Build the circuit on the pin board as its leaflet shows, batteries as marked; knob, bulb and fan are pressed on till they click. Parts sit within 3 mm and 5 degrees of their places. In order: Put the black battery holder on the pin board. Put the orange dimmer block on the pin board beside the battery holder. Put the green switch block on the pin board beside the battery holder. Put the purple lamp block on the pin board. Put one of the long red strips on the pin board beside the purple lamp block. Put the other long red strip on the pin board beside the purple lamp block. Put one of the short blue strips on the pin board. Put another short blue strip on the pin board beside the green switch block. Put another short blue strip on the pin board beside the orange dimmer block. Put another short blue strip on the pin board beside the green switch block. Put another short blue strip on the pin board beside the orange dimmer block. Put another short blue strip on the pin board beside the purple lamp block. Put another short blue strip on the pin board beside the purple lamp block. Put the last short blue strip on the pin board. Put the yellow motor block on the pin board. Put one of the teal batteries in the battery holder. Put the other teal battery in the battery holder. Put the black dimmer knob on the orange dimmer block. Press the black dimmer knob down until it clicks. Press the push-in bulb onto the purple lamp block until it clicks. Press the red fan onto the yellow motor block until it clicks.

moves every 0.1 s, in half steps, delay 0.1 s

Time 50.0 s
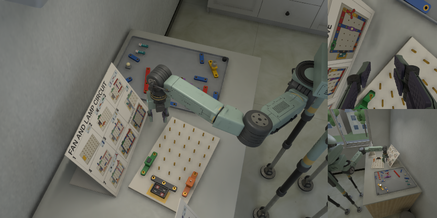C555 R505787441499600500597501524042e582733393

R538500598500452498500
R538502596502452500500
R539502593502452500500
R540502595502452500500
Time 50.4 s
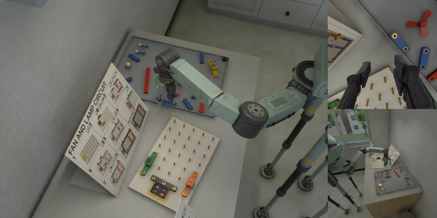C555 R513787461500600499583500556042e579729399

R541500593500454500500e474504535
R541500593500452500500e471508540
R541502593502452500500
R544504594502452500500
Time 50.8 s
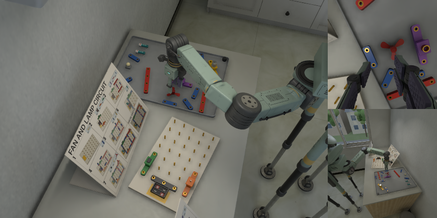C555 R522787482500600499558501581042e574728408

R542508587500456500500e470516546
R533526566500470500500e472530536
R518540539502486500500e482524521
R508528517e492514508
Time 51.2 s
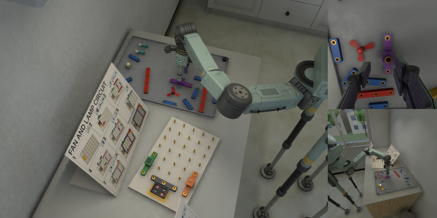C555 R531790500500600499531501595042e568730418

R503510505
R500502500
hold
hold
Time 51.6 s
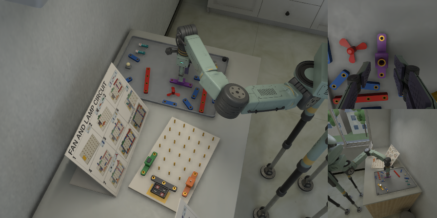C555 R532794502500600500529500596042e567731419

hold
R498522500
R496544499
R498544500
R500530500
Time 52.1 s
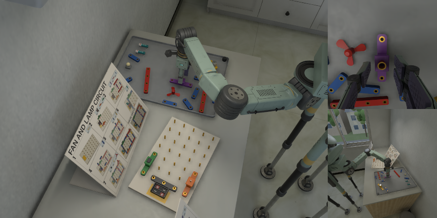C555 R531798502500600500530500596042e566734419

R500516500
hold
hold
R500500500500500500477
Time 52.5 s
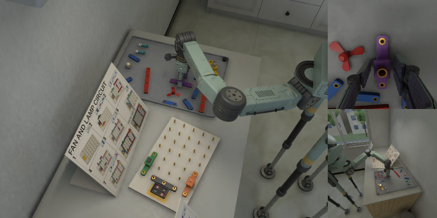C555 R531803502500600500529500596043e566736419

hold
hold
hold
hold
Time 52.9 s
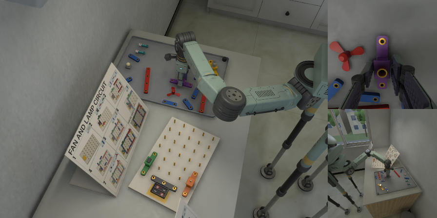C555 R531803502500600500529500596028e566736419

hold
hold
hold
R500498500500500500490
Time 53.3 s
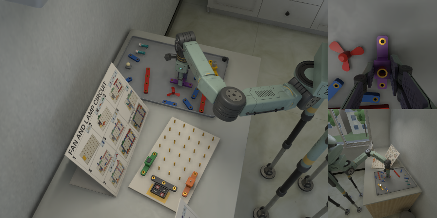C555 R531803502500600500529500596026e566736419

R500488500
R500476500
R500464500
R500460500
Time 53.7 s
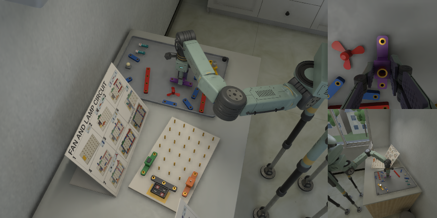C555 R531800502500600500530500596026e566734419

R500474500
R500490500
hold
hold
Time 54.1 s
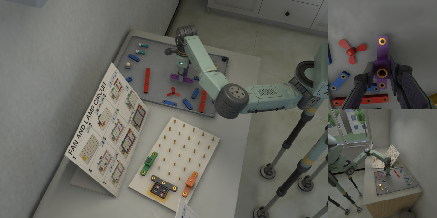C555 R531794502500600500529500596026e567732419

R501476485
R500458465
R501462436500502500500
R501480411500506500500
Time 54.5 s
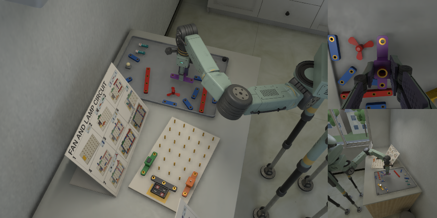C555 R531789497500600500530500595026e569729416

R502492399500508498500
R503496396500506498500
R503498394500506498500
R501496397498506500500
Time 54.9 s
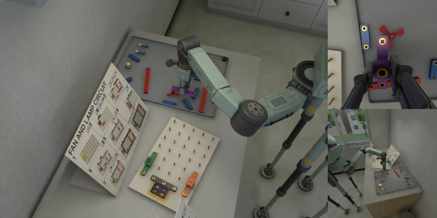C555 R532787475500600501534499594026e578729400

R501498395498508500500
R501498395500508500500
R501496395500506498500
R501496395498506499500e554518452
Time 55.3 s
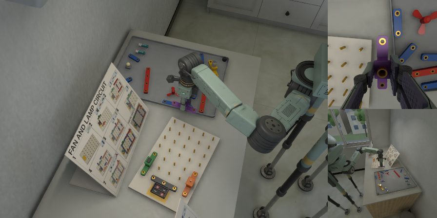C555 R532786452500600501540499592026e591731386

R501498397498506500500e555518456
R501498397498506500500
R501500395500506500500
R500506401500506500500
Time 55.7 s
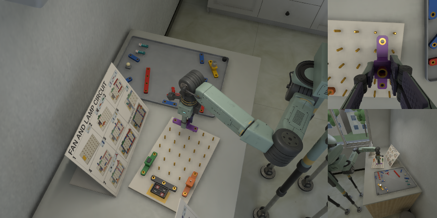C555 R533786430500600500544500590026e603735376

R502524423
R503538452498502499500
R501528477
hold
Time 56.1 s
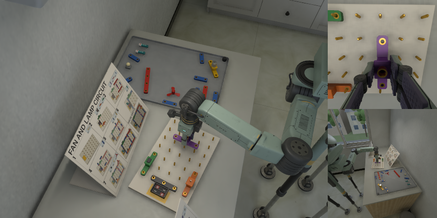C555 R533791415501600500546500589026e611739371

hold
hold
R496508501500500502500
R494514501
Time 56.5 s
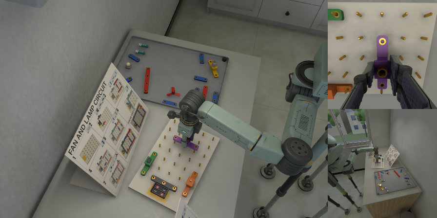C555 R533791415500600500546500589026e612739371

R496516501
R498512500
R500514500
R500516500
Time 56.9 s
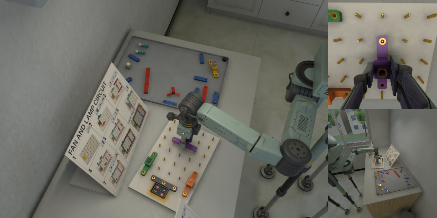C555 R532795415500600500546500589026e611741371

R500518500
R500518500
R500518500
R500516500
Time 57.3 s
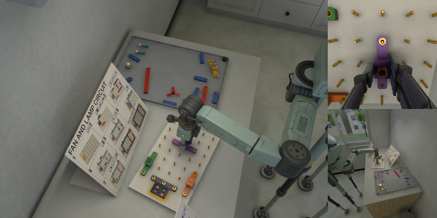C555 R532799415500600500546500589026e611742371

R500510500
hold
hold
R500500500502500500510
R500498500
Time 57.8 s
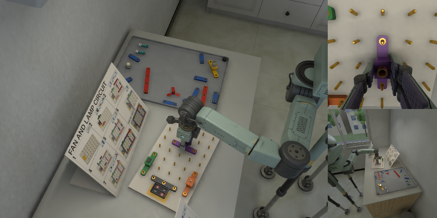C555 R532800415500600500546500589026e611743370

R500492500
R500482502
R499458502
R494438510500502500500
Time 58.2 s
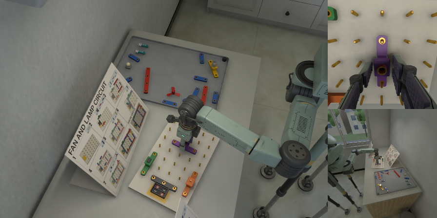C555 R533797415500600501546499589036e611743370

R483438539500510500500
R468456572500520500500
R459480592498530500497
R456496597498536500500
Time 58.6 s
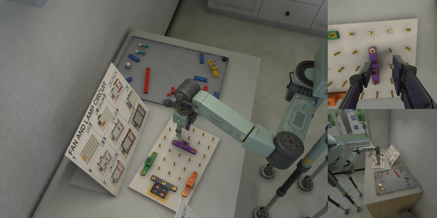C555 R528786426500600501555500583036e605737375

R455504602500540500500
R456506597500538500500
R454506600500538502500
R456506599500538502500
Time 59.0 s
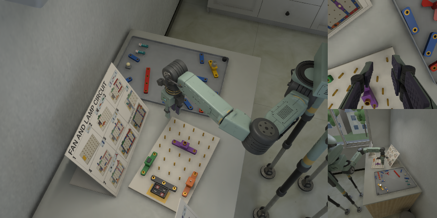C555 R518786447501600500577500564033e587736387

R455506602500540502500
R454506600500540500500
R456506597500538500500
R456506597500538502500
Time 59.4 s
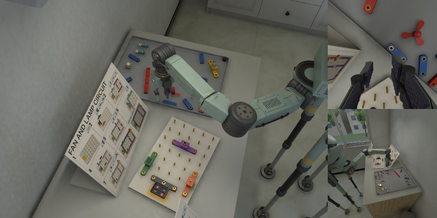C555 R508788469501600500592499539033e573738404

R454506600500540502500
R456506597500538502500
R454508600500540502500
R459512592500536502500
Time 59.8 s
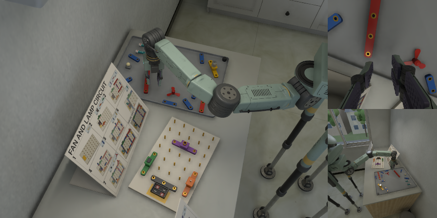C555 R498789491501600500599499511033e562739425

R465526576500524502500
R475536549500510502500
R487526524
hold
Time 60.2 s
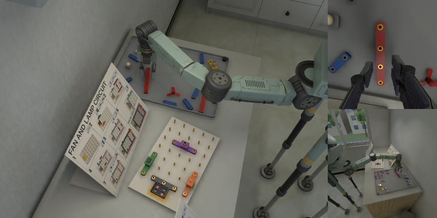C555 R492795505501600499600499495033e558743444

hold
hold
hold
hold
hold
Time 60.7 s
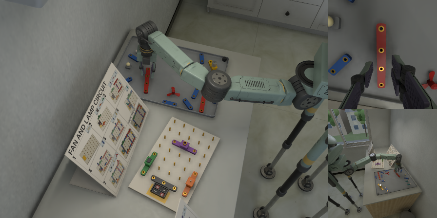C555 R492795505500600500600500495033e558743444

R498500499
hold
hold
hold
R500520500
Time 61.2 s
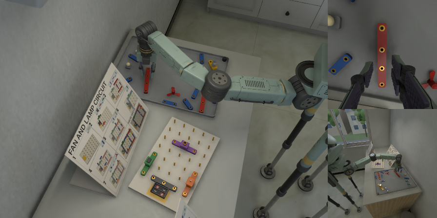C555 R491795505500600500600500495033e558743445

R500538500
R500542500
R498534500
R500526500
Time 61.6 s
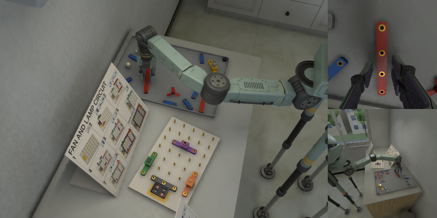C555 R491802505500600500600500495033e557746444

R500520500
R500510500
hold
R500498500500500500478
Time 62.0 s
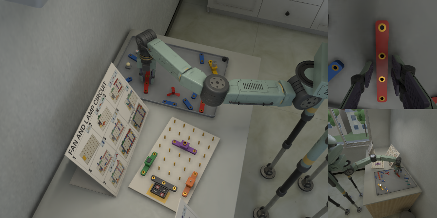C555 R491805505500600500600500495033e557749444

hold
hold
hold
hold
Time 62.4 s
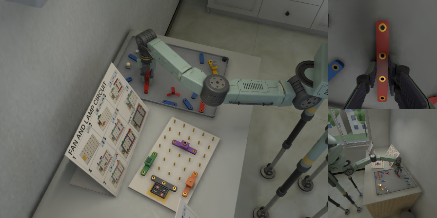C555 R491805505500600500600500495020e557748444

hold
hold
hold
hold
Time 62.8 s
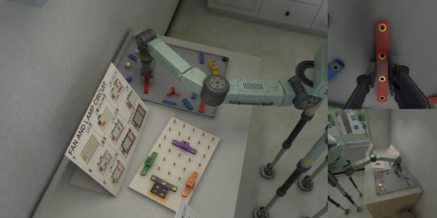C555 R491805505500600500600500495019e557748444

R500490500
R500478500
R500464500
R500460500
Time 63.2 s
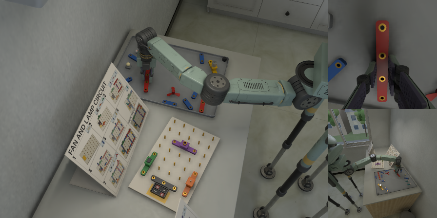C555 R491802505500600500600500495019e557747444

R500472500
hold
R500500500
hold
R502496500
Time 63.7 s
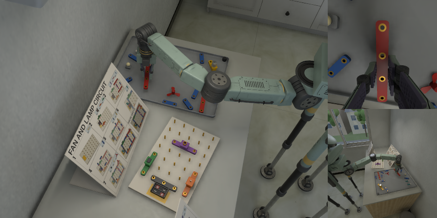C555 R491797505500600500600500495019e557745444

R504474491
R507454478
R516456449500506500500
R525470424500512500500
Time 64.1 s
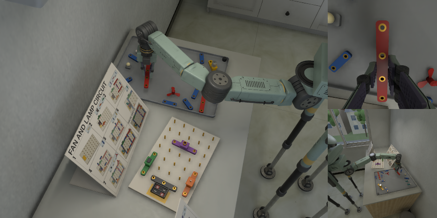C555 R492792503500600500600500495019e558742442

R529484408501516498500
R530490404500518498500
R530494402500518498500
R530494404500516498500
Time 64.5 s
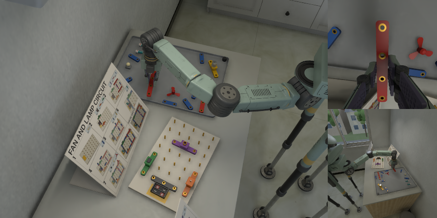C555 R498788485499600500599501484019e563739423

R532494404500516498500e540504418
R532494406500518498500e541508424
R531494406500518498500
R529494407500518498500
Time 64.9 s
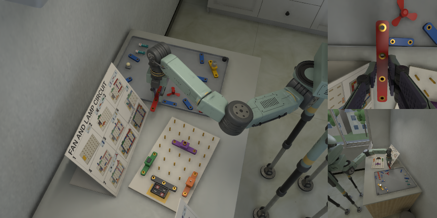C555 R505786464500600500596500472019e572740405

R530494402500518500500
R531498406500516500500
R529506407498516499500
R527518415498514499500
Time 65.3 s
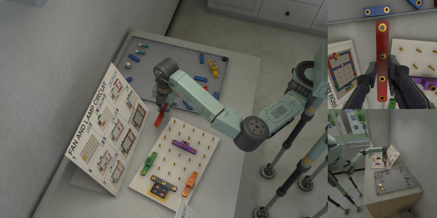C555 R511785443499600500591501459019e583741390

R517538444
R509552471
R502536491
R500512500500500500500
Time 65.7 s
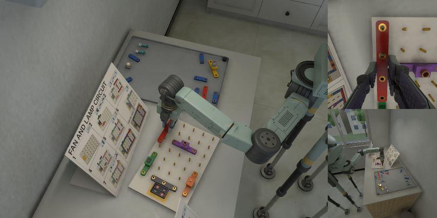C555 R515793430500600499589500454019e591745382

hold
R500500500
R500502500
R500506500
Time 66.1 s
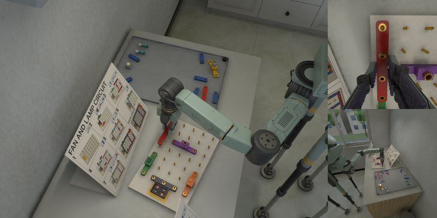C555 R515794430500600499589500454019e591746382

R500512500
R498514500
R498512500
R500514500
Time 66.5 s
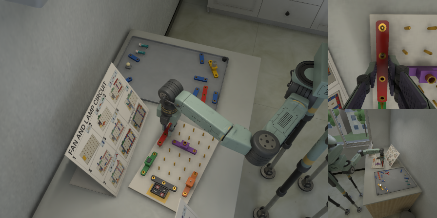C555 R515797430500600500589500454019e591747382

R502516500
R500518500
R500520500
R500520500
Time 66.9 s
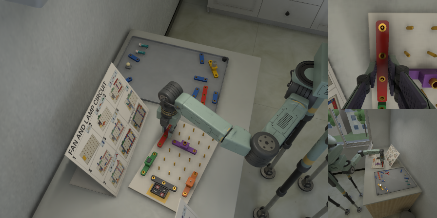C555 R515800430500600499589500454019e591748382

R500516500
hold
R500502500
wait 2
R500500500500500500510
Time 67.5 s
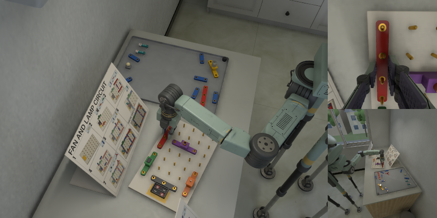C555 R515803430500600500589500454019e591750381

R500498500500500500509
R500492500
R500480500
R503458503
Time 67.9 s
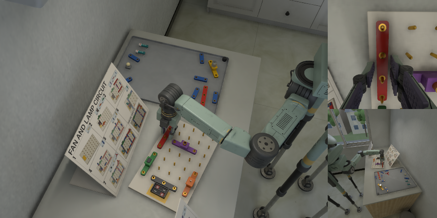C555 R515802430500600500589500454028e591750381

R511438510
R535446533500494500500
R557466558500490500506
R571488571500486500500
